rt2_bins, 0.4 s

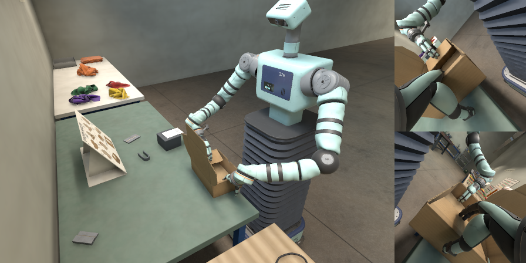R 403 -108 849, 1 16 -99, 8 98 16, 66, tips 13 0 104, 17 79 105, 3 79 105. L 407 121 800, 0 -2 -100, 3 100 -2, 48, tips 13 -9 104, 17 -70 105, 3 -70 105. Base. Camera 908 751 1576, -41 -77 -50, -87 49 -4

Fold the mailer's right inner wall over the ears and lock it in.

0 128 121 115 102 130 128 47 128 128 128 128 128 128 128 128 128 128 128 128 128 128 128 101 128 128 128 128 128 128 128 128 128 128 128 128
